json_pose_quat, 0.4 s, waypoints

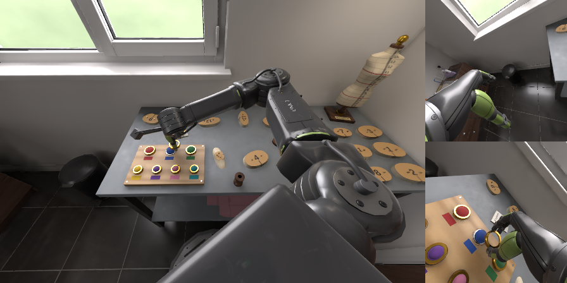R 490 -130 68, -1 0 -100, 97 -23 -1, 40, tips 15 18 124, 24 72 125, 6 73 125, -10 43 56, -22 42 51. L 424 419 361, 0 0 -100, -100 0 0, 96, tips 15 12 123, 21 -106 124, 4 -106 125, -13 -107 122, -28 -104 102. Base. Head -35 49. Camera 86 -43 523, 53 -38 -76, -57 -82 0
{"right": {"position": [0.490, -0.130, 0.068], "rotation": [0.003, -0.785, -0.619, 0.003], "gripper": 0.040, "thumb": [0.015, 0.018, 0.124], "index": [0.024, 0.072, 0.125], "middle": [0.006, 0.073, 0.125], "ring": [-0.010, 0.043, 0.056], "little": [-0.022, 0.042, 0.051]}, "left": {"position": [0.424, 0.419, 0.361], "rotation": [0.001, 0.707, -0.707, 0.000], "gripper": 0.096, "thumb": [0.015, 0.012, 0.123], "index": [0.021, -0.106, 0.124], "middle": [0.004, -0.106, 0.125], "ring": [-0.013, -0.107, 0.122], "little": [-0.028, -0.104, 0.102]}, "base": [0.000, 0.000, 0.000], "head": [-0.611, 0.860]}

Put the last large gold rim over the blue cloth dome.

{"right": {"position": [0.498, -0.106, 0.064], "rotation": [0.001, -0.761, -0.648, -0.002], "gripper": 0.025, "thumb": [0.017, 0.036, 0.121], "index": [0.023, 0.063, 0.124], "middle": [0.006, 0.064, 0.122], "ring": [-0.011, 0.043, 0.055], "little": [-0.021, 0.041, 0.051]}, "left": {"position": [0.424, 0.418, 0.361]}}
